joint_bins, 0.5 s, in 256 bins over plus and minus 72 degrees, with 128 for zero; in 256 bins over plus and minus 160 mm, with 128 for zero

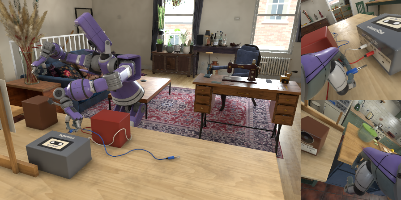R joints 145 95 -87 130 -95 83 -145, 400 -351 243, 0 0 -100, 100 0 0, 13, tips 17 27 106, 17 67 108, 7 43 74, -10 40 66. L joints 119 31 -104 84 65 -106 161, 585 239 56, 25 7 -97, 23 -97 -1, 1, tips 18 -36 106, 19 -57 108, 6 -45 63, -10 -43 55. Torso joints 393. Base. Camera 1247 1243 646, -76 -56 -34, -59 81 0

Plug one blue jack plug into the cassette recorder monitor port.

128 128 128 128 128 129 128 37 128 128 128 128 128 128 128 128 128 128 128 128 126 123 124 115 127 136 123 0 128 128 128 128 128 128 128 128 128 128 128 128 127 128 128 128
